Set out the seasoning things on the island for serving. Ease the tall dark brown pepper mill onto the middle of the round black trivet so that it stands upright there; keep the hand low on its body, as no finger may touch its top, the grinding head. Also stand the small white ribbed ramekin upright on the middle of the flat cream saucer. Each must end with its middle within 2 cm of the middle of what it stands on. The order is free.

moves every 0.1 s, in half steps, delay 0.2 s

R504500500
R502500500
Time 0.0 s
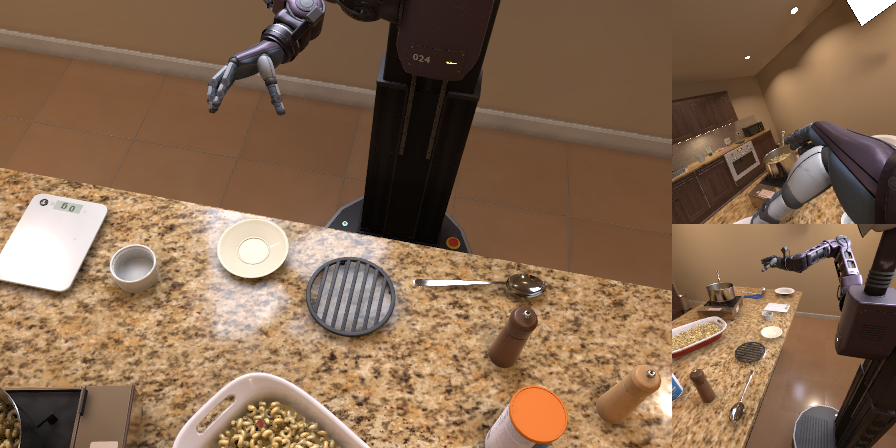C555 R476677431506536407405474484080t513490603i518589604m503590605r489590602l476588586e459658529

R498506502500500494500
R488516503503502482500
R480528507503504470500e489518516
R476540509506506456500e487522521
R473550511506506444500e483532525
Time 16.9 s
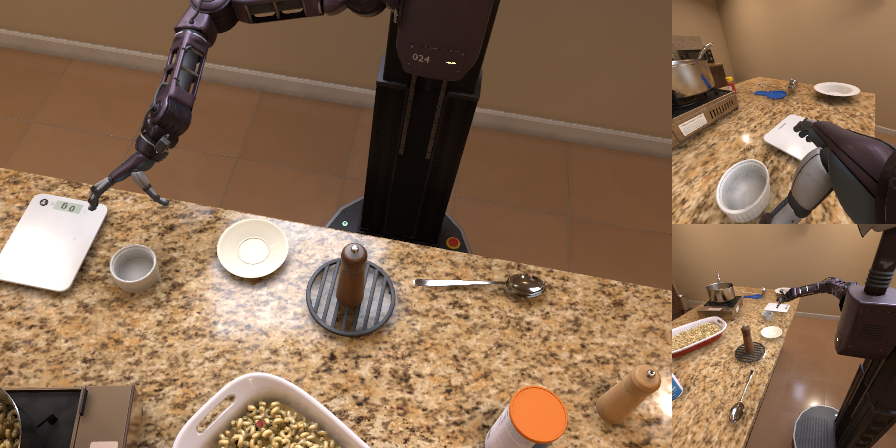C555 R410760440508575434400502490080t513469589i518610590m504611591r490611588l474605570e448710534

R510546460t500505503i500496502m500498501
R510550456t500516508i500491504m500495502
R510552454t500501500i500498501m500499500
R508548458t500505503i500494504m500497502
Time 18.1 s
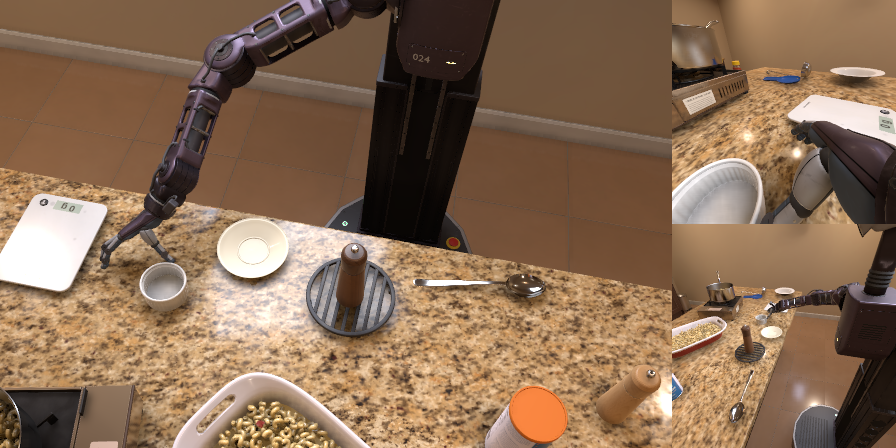C555 R413782421508575434400503491080t513473593i518605594m504606595r490607591l475602573e456727512

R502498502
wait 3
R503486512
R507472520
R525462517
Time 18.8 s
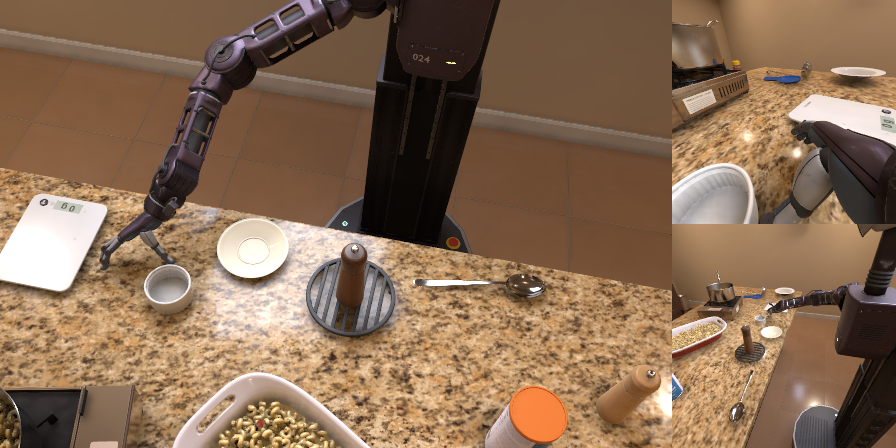C555 R413782420508575434400503491080t513473593i518605594m504606595r490607591l475602573e457728511

R548462504e485478521
R567474483
R574488465
R564508457
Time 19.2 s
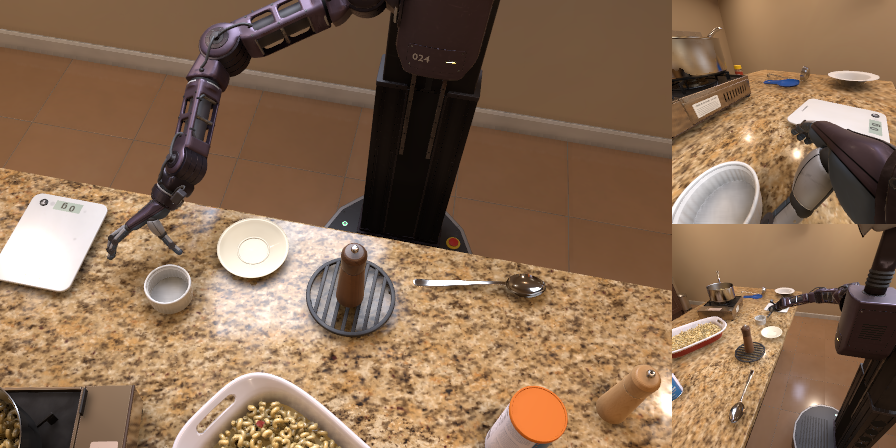C555 R419776423508575434400502491080t513473593i518605594m504606595r490607591l475602573e454724517

R546520456
R528528461
R515528469
R509524478
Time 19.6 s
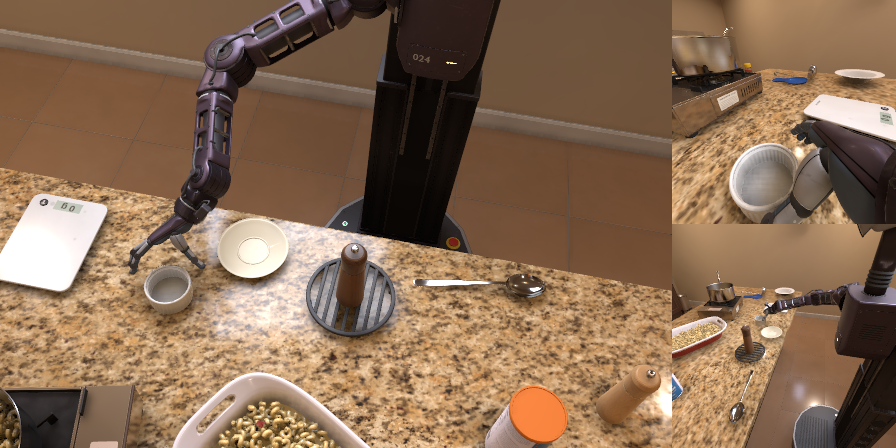C555 R431778414508575434400503491080t513473593i518605594m504606595r490607591l475602573e456727512

R505516486
R504508492
R502502496
hold
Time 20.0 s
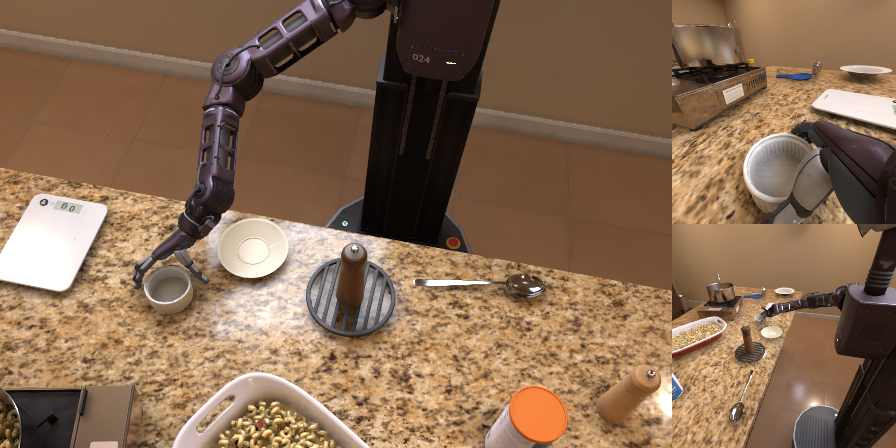C555 R432782410508575434400503491080t513473593i518605594m504606595r490607591l475602573e460731506

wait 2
Rt500504504i500495504m500496504r500496504l501495505
hold
Rt500504503i500494504m500495504r500495504
Rt500503501i500494504m500494504r500494504l501496504
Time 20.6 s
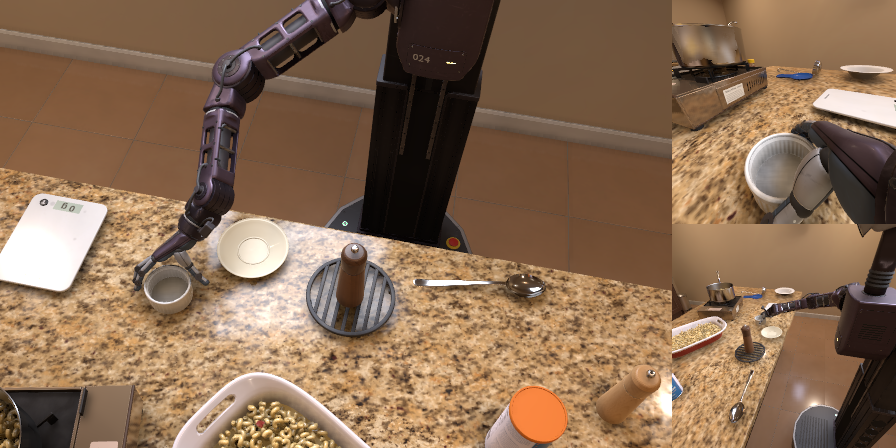C555 R432783409508575434400503491080t513473594i518605594m504605595r490606592l475601575e461731505

Rt500502501i500494504m500494504r500493504l500496504
Rt500502501i500499500m500494503r500494504l500496504
Rt500503502i500501499m500494503r499494503l500496503
Rt500504502m500494503r499494503l500492506
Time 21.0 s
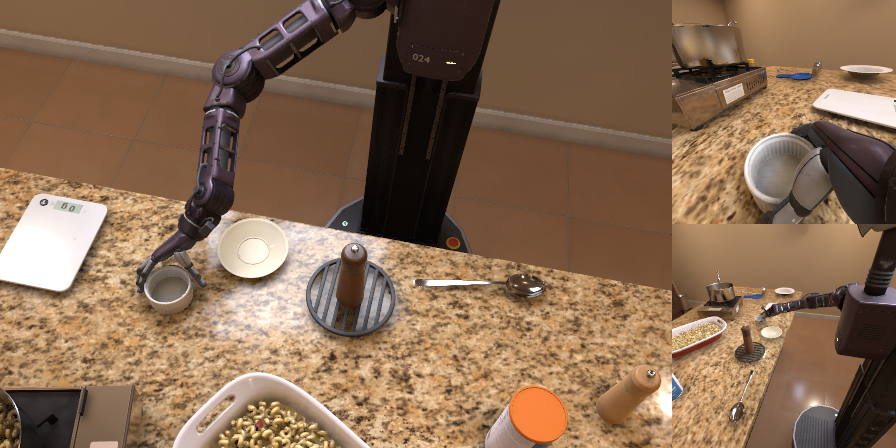C555 R432782409508575434400503491080t513478597i518598599m504598601r490599597l476595580e461731505

Rt500504502m500495502r500494503
Rt500504502m500495502
Rt500504502m499500500r500496501
Rt500504502r500495500
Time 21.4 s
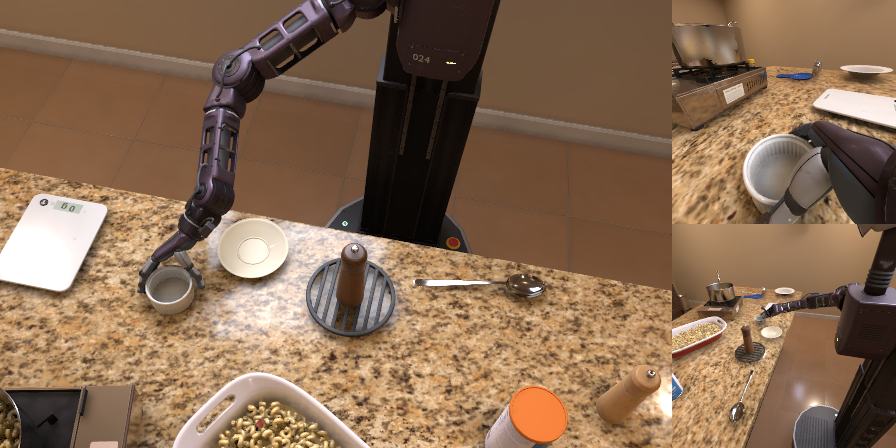C555 R432783409508575434400503491080t513482599i518599598m504591604r489591601l476587586e461731505

Rt500504503m500501500
Rt500504502r500501500l500503498
Rt500506502i500497502m500498501r500503500
Rt500522504i500489504m500493501
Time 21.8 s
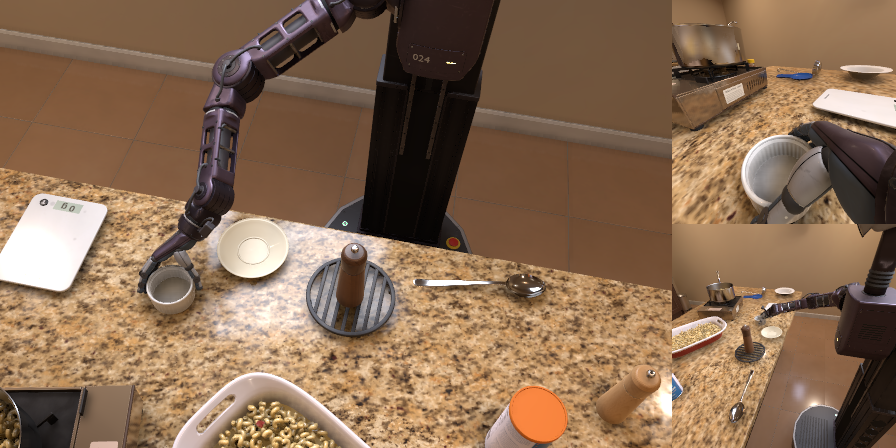C555 R432783409508575434400503491080t513486602i518599598m503591605r489587602l476586587e461731505

Rt500535503i499482505m500487501r500495502
Rt500537501i499481505m500484501r500494502
R502494500i499483504m500482501r500493502
R502482502t500530499r501494501
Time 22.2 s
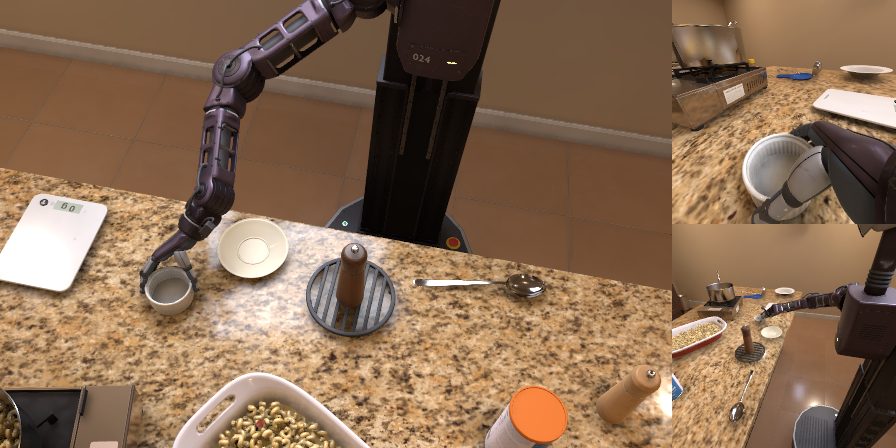C555 R432782409508575434400503491080t513495604i518594600m503591605r489590602l476589585e461731505

R504464502500498500500
R508446504
R519438515500494500500
R539440528500490500500e470464539
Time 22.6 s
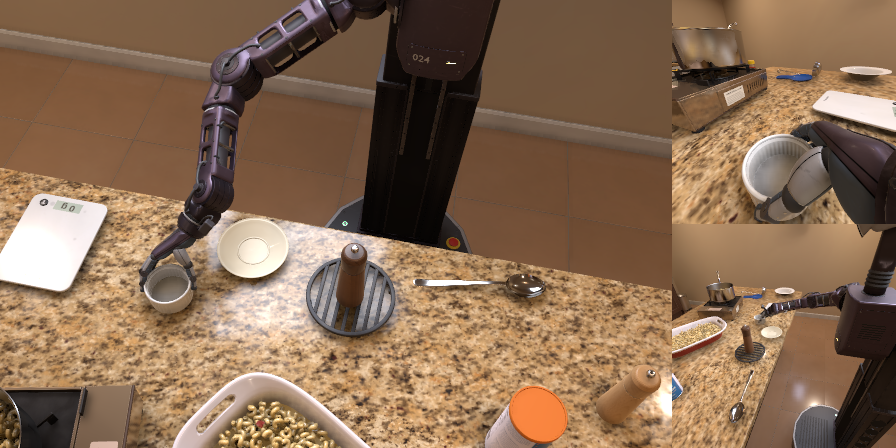C555 R432780409508575434400503491080t513497604i517592601m503590605r489588603l476589585e460730506

R558454541500486500500
R576476553498484500500
R584494558498480500500
R582504558498480500500
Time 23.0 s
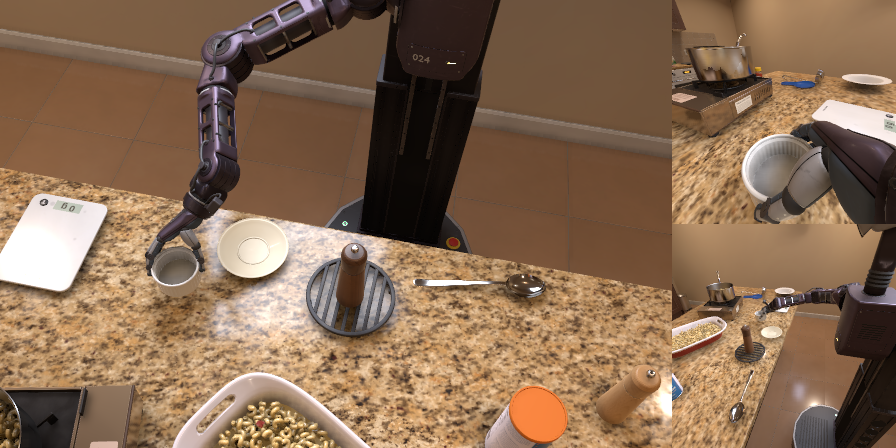C555 R438769414512575435401502485080t513497604i517592601m503590605r489588603l476589585e455724513

R576506551500482498500
R568506547500486498500
R560504541500488498500
R552504536500490500500
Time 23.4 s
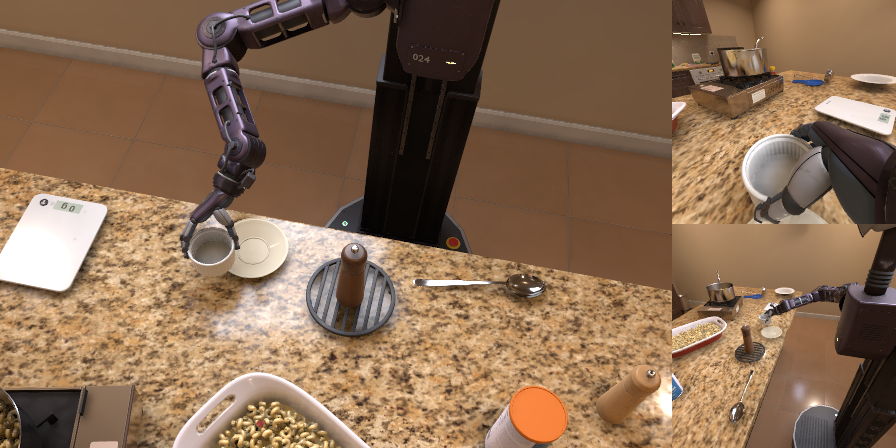C555 R454769425520574436404502473080t513497604i517592601m503590605r489588603l476589585e451721523

R545502532500492500500
R539502526
R531502519
R523500513t499530500i500485504m501483501
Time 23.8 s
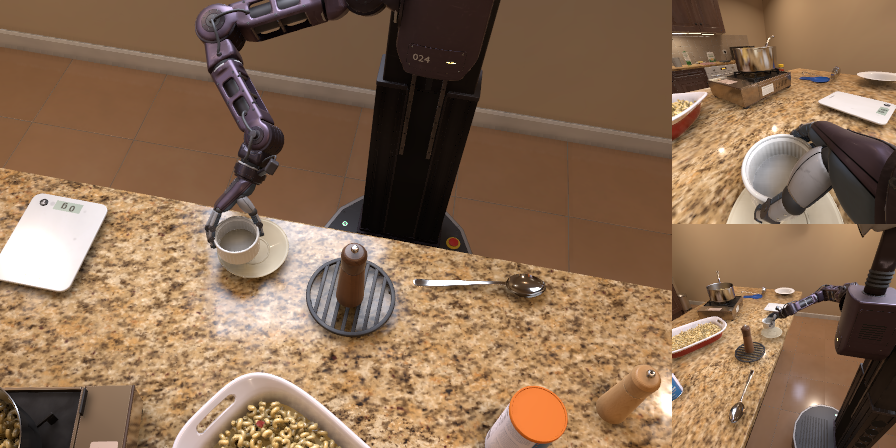C555 R465770433525574437406503466080t513497604i517592601m503590605r489588603l476589585e450720528

R516500509
hold
R504498502
hold
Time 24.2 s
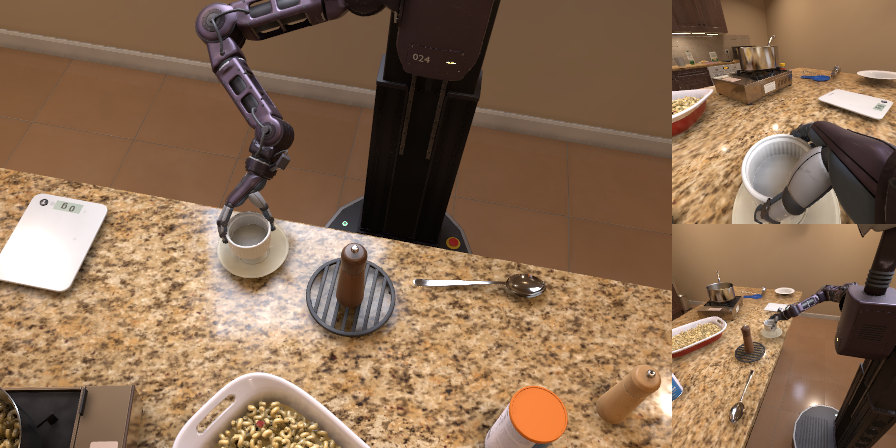C555 R469770436525574437406503466080t512496604i518592601m503589605r489588603l476589585e450721529

hold
R504510502
R504522504
R504532506t502531500i499487504m501483501e502508498
R504536504e502508496
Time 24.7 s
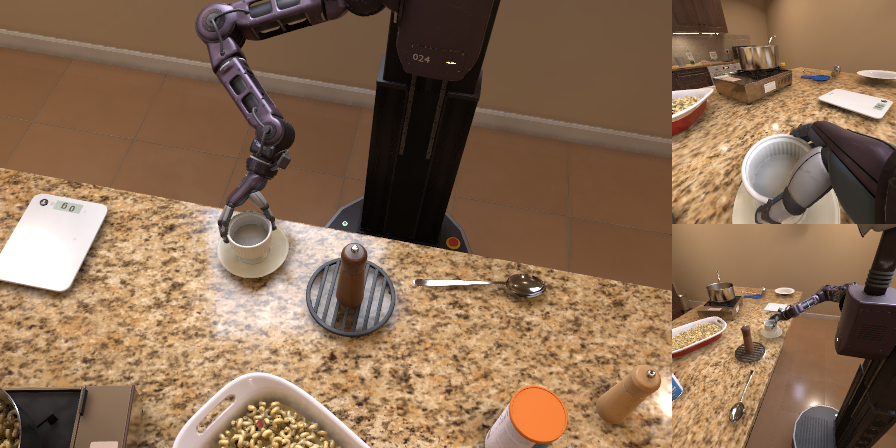C555 R470771436525574437406503466080t511496604i518592601m503589605r489587603l476589585e450721529

R502532502
R504526502
R502518502
R502512500
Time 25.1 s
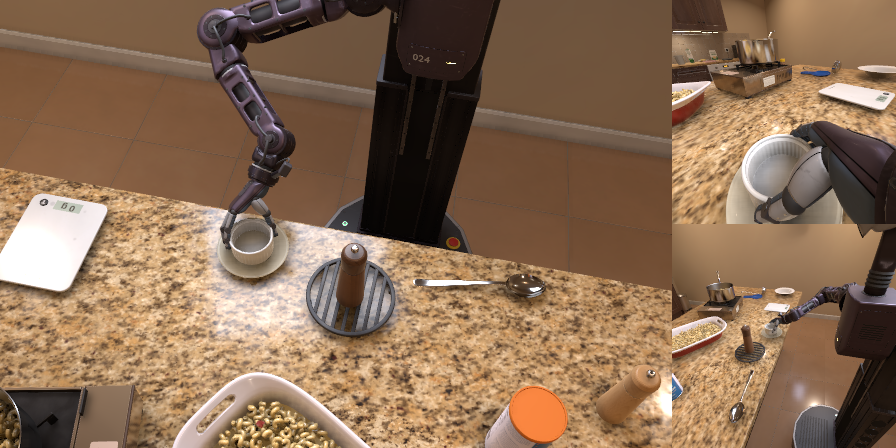C555 R470778436525574437406503466080t512496604i518593601m503590605r489587603l476589585e451723528

R502506500
hold
hold
Rt500523501i499490503m501487501r500497501
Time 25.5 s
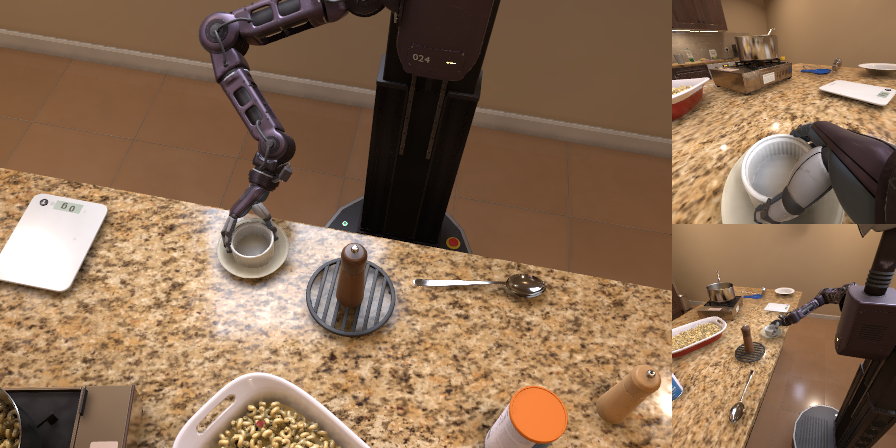C555 R470781437525574437406503465080t513496604i518593601m503589605r489587603l476589585e452725528

Rt500507501i500497501m500496500r500499500
Rt500499500i500501499m500501499r500501500l500501499
Rt500497500i500503498m500503498r500503499l500503498
Rt500495499i500504497m500505497r500505498l500505496
Rt500485494i499514490m500510493r500515491l499511491
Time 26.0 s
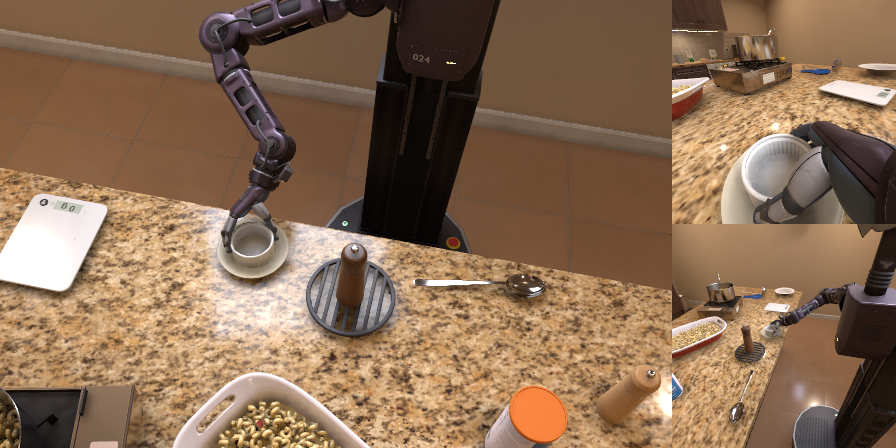C555 R470781437525574437406503466080t513495604i518594600m503591605r489588602l476589585e452725528

Rt500480489i499514491m500511493r500515490l500508494
Rt499487492i500508495m500506496r500512491l500504497
Rt498497497i500499501r500502499l501500500
Rt500502501i500494505r500498502
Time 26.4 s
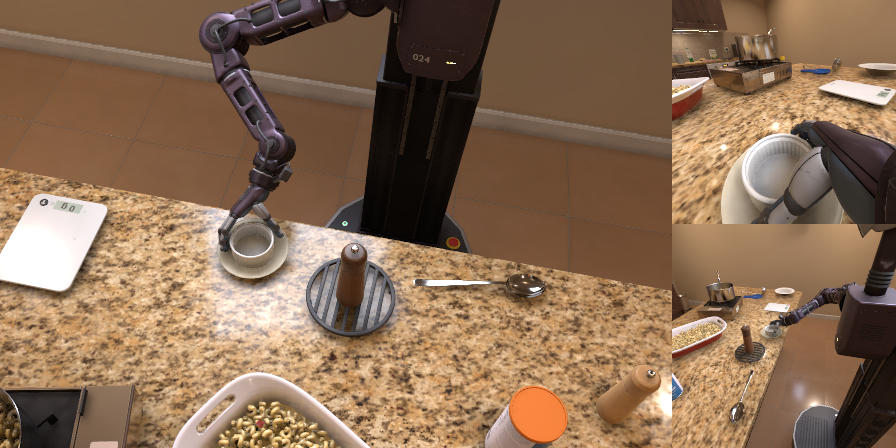C555 R470781437525574437406503466080t513480599i518606592m503600599r489601595l475599577e452725528

Ri500493505
hold
hold
hold
